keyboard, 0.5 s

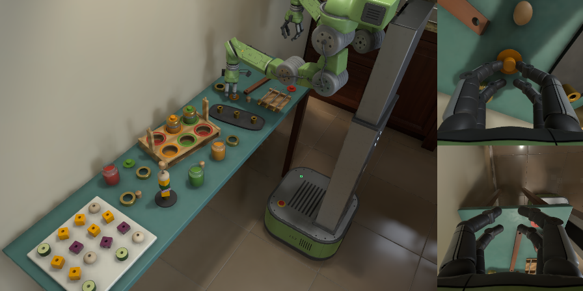R 421 991 1867, 0 100 1, 81 0 -58, 26, tips 18 -21 147, 18 21 146, -18 21 146, -18 -21 146. L 89 1105 1485, -1 100 0, -10 0 -100, 18, tips 19 15 147, 18 -19 147, -18 -14 146, -18 14 146. Base. Camera 1131, 2 70 71, 100 -3 0

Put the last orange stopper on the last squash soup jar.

L> x18 thumb 0 -32 -19 index 0 40 -28 middle 0 42 -27 ring 0 -41 -27
